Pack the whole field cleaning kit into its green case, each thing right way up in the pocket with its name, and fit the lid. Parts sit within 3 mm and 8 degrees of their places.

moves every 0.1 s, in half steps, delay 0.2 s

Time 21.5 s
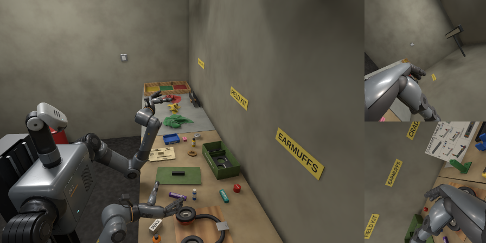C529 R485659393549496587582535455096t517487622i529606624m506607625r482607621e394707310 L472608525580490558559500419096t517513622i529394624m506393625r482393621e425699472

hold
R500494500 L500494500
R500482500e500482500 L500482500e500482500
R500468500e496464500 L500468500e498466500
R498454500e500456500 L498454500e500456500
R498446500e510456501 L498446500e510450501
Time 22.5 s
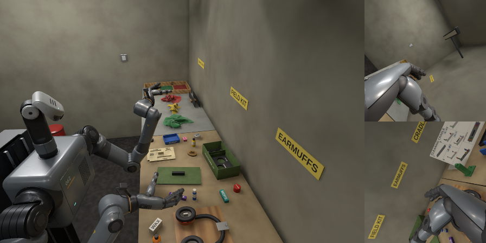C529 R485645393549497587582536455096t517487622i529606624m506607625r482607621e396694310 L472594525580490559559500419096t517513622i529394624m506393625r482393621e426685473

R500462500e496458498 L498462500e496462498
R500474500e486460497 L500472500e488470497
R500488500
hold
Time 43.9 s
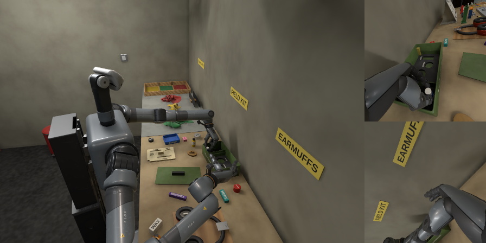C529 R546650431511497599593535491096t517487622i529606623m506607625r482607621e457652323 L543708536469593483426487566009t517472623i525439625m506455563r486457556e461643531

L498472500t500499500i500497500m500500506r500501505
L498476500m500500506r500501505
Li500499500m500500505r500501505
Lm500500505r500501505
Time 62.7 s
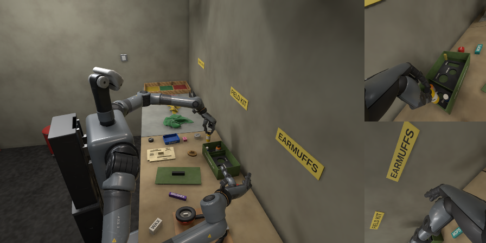C529 R555650411511497599593535491096t517487622i529606623m506607625r482607621e448664329 L545683543493599484404498528005t516469623i525440625m506455563r486457557e436624557

L506568496t503486496i499514495
L498554502t503484495i498516494
L498538502t503490497i499510496
L500520500t503493499i499507498
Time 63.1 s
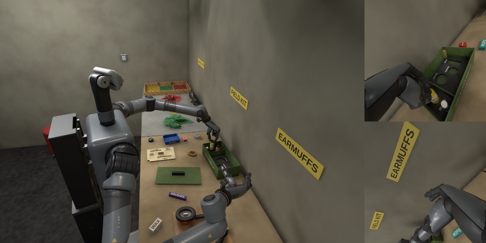C529 R555650411511497599593535491096t517487622i529606623m506607625r482607621e448664329 L550697539492599485404497528004t516468623i525441624m506455563r486457557e443631552

hold
hold
hold
hold
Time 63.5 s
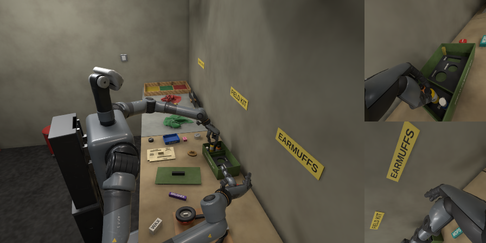C529 R555650411511497599593535491096t517487622i529606623m506607625r482607621e449664329 L550701539493599485404497528004t516469624i525440625m506455563r486457557e443634551

L500500500
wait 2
L500502500
L502506498
L502508498
L504508498
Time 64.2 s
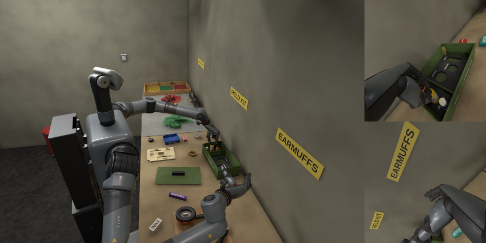C529 R555650411511497599593535491096t517487622i529606623m506607625r482607621e449664329 L550701540493599485404497528004t517468624i525440625m506455563r486457557e444634551

L504508500
L502510500
L500510500
L500510500e502500498
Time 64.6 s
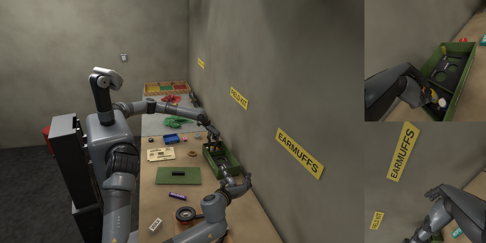C529 R555650411511497599593535491096t517487622i529606623m506607625r482607621e448664329 L550703539493599485404497528004t517468624i525440625m506455563r486457557e445635550

L500510500e502500498
L500508500e502502498
L500510500e502502498
L500510500
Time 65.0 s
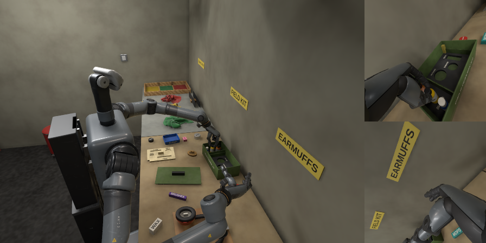C529 R555650411511497599593535491096t517487622i529606623m506607625r482607621e448664329 L550705539493599485404497528004t517468624i525440625m506455563r486457557e445636550

L500510500
L500510500
hold
L500502500
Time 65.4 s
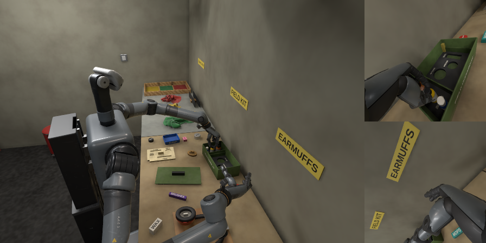C529 R555650411511497599593535491096t517487622i529606623m506607625r482607621e449664329 L550707539493599485404497528004t517468624i525440625m506455563r486457557e446636549

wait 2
L498504500t501496499i500504499
Lt500501500i500501500
Li500499500
L500502500t500502500i500498500
L500498500t500502500i500497500
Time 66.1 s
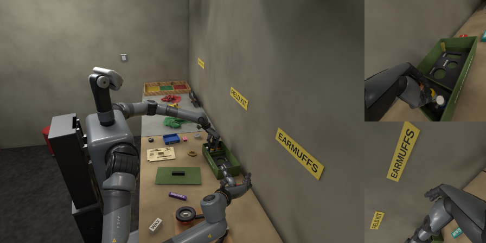C529 R555650411511497599593535491096t517487622i529606623m506607625r482607621e449664329 L550708539493599485404497528006t516470624i525439625m506455563r486457557e446637549

L500492500t500503500i500497500
L500472500t501507500i501492500m500501504r500501504
L498452502500498498500t500512500i501488500m500502507r500501505
L492446519502492498500t500516500i501484500m500502507r500501505
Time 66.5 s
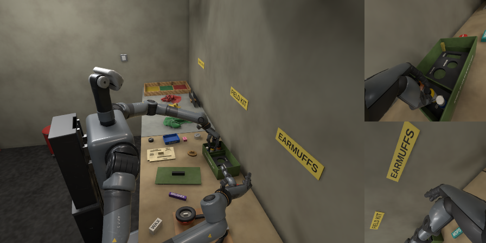C529 R555650411511497599593535491096t517487622i529606623m506607625r482607621e449664329 L550708539493599485404497528009t516472624i525437625m506455563r486457557e446637549

L481450542504486500500t500518500i502482500m500500507r500501505
L468462571504476498500t501518500i502482500r500501505
L458474596506468498500t501518500i502482500m500499503r500501504e441470533
L453488606508466497500t500514500i501487500m500500502e444474529
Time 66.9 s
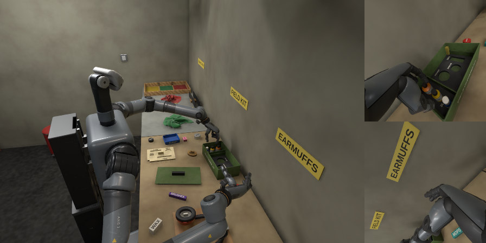C529 R555650411511496599593535491096t517487622i529606623m506607625r482607621e448664329 L548696545495599487402498521037t517490624i527417625m506457572r487459563e438630555

L455498606508466497500e452482522
L455512606508466499500
L455518606508466499500
L457532604508464499500
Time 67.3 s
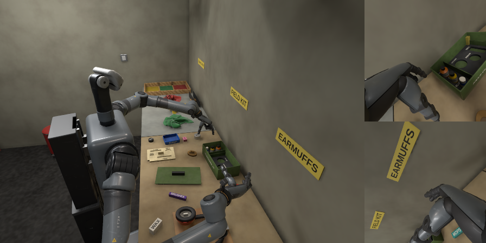C529 R555650411511497599593535491096t517487622i529606623m506607625r482607621e449664329 L538695568500600491400499495061t517507624i528401625m506456575r487459566e427626560

L460546596510466499500
L466556575508470501500
L476562552506476501500
L490554527504486500500
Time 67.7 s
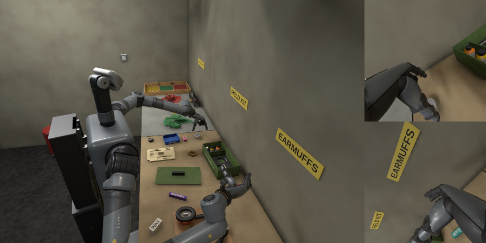C529 R555650411511497599593535491096t517487622i529606623m506607625r482607621e449664329 L530701588502600497404501472062t517507624i528401625m506456575r487459566e422628561

L497540510
L498520502502498500500
L498508500
hold
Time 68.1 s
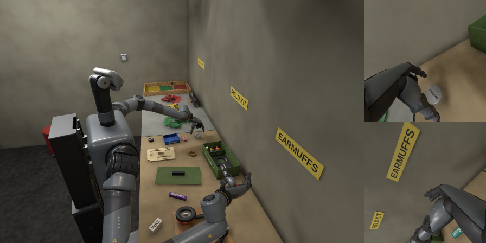C529 R555650411511497599593535491096t517487622i529606623m506607625r482607621e449664329 L527713595501600500408501461062t517507624i528401625m506456575r487459566e423634560

hold
hold
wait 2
L504514498t500495500i500505500e508500495
L506528498t500489500i499510500
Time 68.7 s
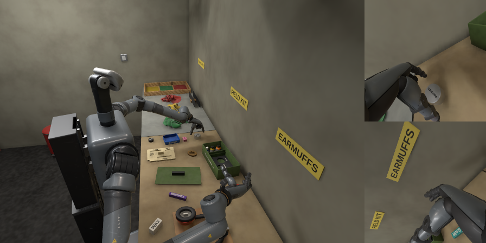C529 R555650411511497599593535491096t517487622i529606623m506607625r482607621e449664329 L527713595501600500408501461062t517507624i528401625m506456575r487459566e423634560

L504530498t500489500i499510500
L500524500t500490499i499509499
L500510502500502500500t500490500i499510500
L498502500t500488500i499510500
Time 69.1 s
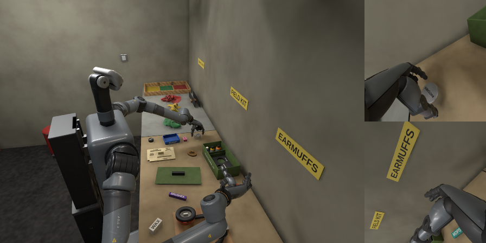C529 R555650411511497599593535491096t517487622i529606623m506607625r482607621e448664329 L528718595501600500408501461048t517498624i528410625m506456575r487459566e425636559

Lt500488500i499512500
Lt500491500i500505500
Lt500502500
L500500500t501495499i499509498m500500498r500500498
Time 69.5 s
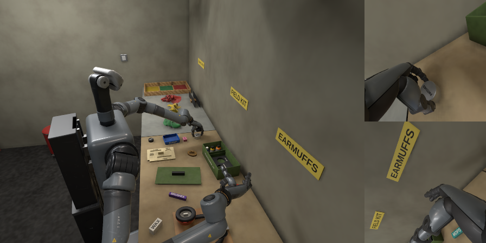C529 R555650411511497599593535491096t517487622i529606623m506607625r482607621e449664329 L527719595501600500408501462030t517485624i526422625m506456575r487459566e426637559

Lt502488498i499517497m500500497r500500497
Lt502484497i499517496
L500500500t502480497i499519496m500500497r500500497
Lm500500497r500500497
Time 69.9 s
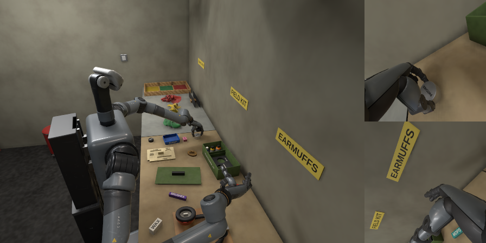C529 R555650411511497599593535491096t517487622i529606623m506607625r482607621e449664329 L527719595501600500408501462029t517486624i526424625m506456573r487459565e426637559

L500496500m500500497
L500476498500498500500m500500497r500500497
L503450494500496500500
L510428477500488500500m500500497r500499497
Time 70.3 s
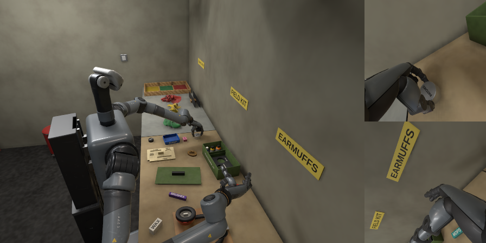C529 R555650411511497599593535491096t517487622i529606623m506607625r482607621e449664329 L527718595501600500408501462028t515485623i526424625m506456569r487459561e425636559

L520418454500478500500
L530424431500472502500m500500497r500499498
L539438416500472502500
L546452404500472500500e541494490
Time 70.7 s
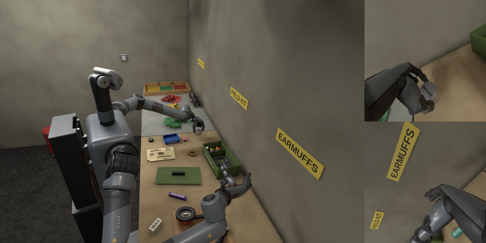C529 R555650411511497599593535491096t517487622i529606623m506607625r482607621e449664329 L530705590501600500412501453028t515485623i526424625m506456566r487459558e423631561

L548464400500470500500t504480497m500499499r500499499e551498484
L550472397500470502500
L549482395500472502500
L549488393500472500500
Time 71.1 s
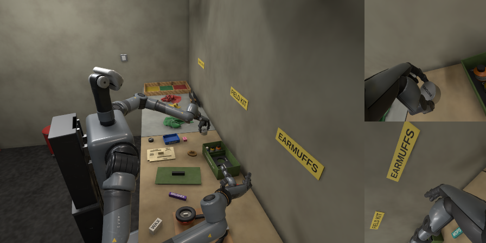C529 R555650411511497599593535491096t517487622i529606623m506607625r482607621e449664329 L540693567501600501426501433029t516485623i526424625m506456564r486458557e433630557

L549494393500472500500e580512449
L549498395500470502500e585510437
L547506396500470502500e588514424
L548516398502472500500e581516415
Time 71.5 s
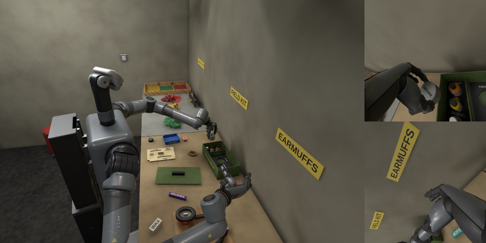C529 R555650411511497599593535491096t517487622i529606623m506607625r482607621e448664329 L551691545501600501442501418029t516485623i526424625m506455564r486457556e451633546

L544524406502476500500e571516410
L532536429500482500500
L520548454500490500500
L508560479
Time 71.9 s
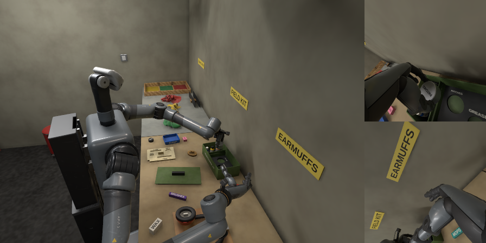C529 R555650411511497599593535491096t517487622i529606623m506607625r482607621e448664329 L561695523500600501460501408029t516485623i526424625m506455564r486457556e465637528

L501566494
L500556502
L500540502
L500520500
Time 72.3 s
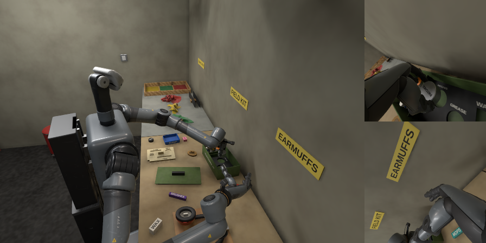C529 R555650411511497599593535491096t517487622i529606623m506607625r482607621e448664329 L563706519499600502462501407029t516485623i526424625m506455564r486457556e467642522

hold
hold
L498500502
hold
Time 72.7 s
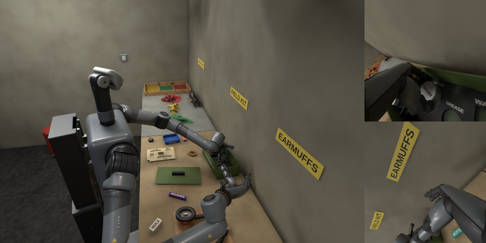C529 R555650411511497599593535491096t517487622i529606623m506607625r482607621e448664329 L563712519499600502462501407029t516485623i526424625m506455564r486457556e467644520

L500500500
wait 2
L498502500
L498506500
L498510502498500498500
